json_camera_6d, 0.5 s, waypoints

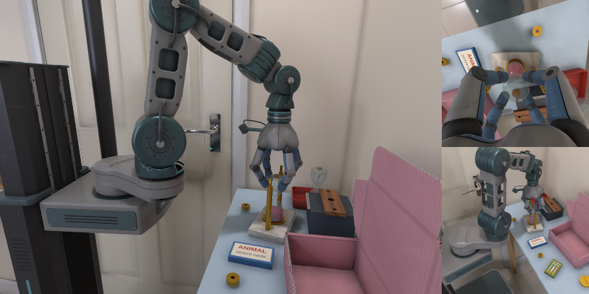R 148 90 692, 0 97 26, 95 -8 30, 43, tips 0 -30 157, 31 0 157, 0 32 157, -30 0 158. Base. Camera 406, 0 -97 -26
{"arm": {"position": [0.148, 0.090, 0.692], "rotation": [-0.315, -0.242, 0.918, 0.949, -0.084, 0.303], "gripper": 0.043, "thumb": [0.000, -0.030, 0.157], "index": [0.031, 0.000, 0.157], "middle": [0.000, 0.032, 0.157], "ring": [-0.030, 0.000, 0.158]}, "base": [0.000, 0.000, 0.000]}

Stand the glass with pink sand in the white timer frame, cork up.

{"arm": {"position": [0.148, 0.096, 0.693], "rotation": [-0.320, -0.242, 0.916, 0.947, -0.088, 0.308], "gripper": 0.029, "thumb": [0.000, -0.024, 0.155], "index": [0.018, 0.000, 0.153], "middle": [0.000, 0.021, 0.153], "ring": [-0.017, 0.000, 0.153]}, "base": [0.000, 0.000, -0.001]}
